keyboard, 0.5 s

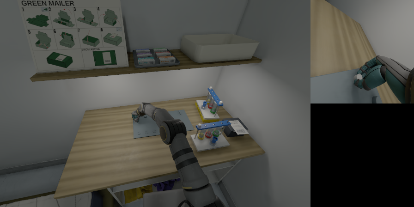R -145 685 617, 0 100 0, -72 0 70, 14, tips 12 24 105, 18 51 106, 4 51 106. Base. Camera 711, 0 64 77, 100 0 0

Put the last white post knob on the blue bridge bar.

> d2 r15 e1 x14 thumb 1 9 -2 index -1 -6 -2 middle 0 -3 -1
